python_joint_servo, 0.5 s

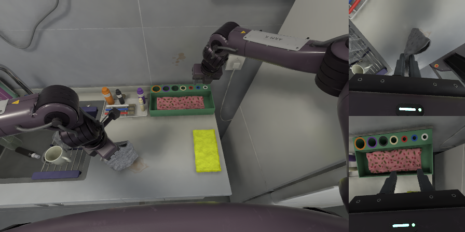R joints 92 26 -108 68 -56 -4 -46, 671 -151 227, 35 7 -93, 1 -100 -7, 45. L joints 83 62 -98 132 -76 -24 -66, 374 207 220, 21 -1 -98, -68 -72 -14, 8. Torso joints 868. Base. Camera 128 -3 767, 56 -3 -83, -5 -100 0
right.servo_j([1.598, 0.450, -1.891, 1.187, -0.982, -0.064, -0.805])
right.gripper.move(0.045)
left.servo_j([1.445, 1.078, -1.716, 2.300, -1.325, -0.412, -1.151])
left.gripper.move(0.008)
torso.move(0.868)
base.move(0.000, 0.000, 0.000)

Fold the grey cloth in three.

left.servo_j([1.535, 0.993, -1.816, 2.327, -1.312, -0.425, -0.733])
left.gripper.move(0.006)
